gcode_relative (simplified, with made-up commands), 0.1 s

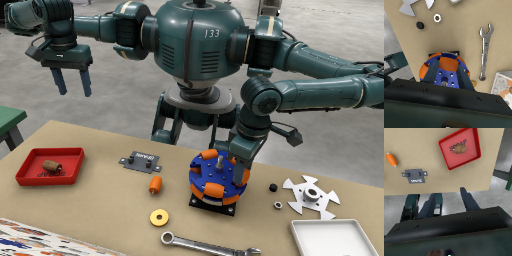R 327 -263 1021, 0 0 -100, 17 -99 0, 58. L 398 209 923, 0 1 -100, 94 -34 0, 43. Base. Camera 837 174 1369, -78 -17 -61, -25 97 5

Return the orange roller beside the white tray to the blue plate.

T2 G91 G1 X0.3 Y0.2 Z-5.5 A0.0 B0.0 C0.0 S31.3
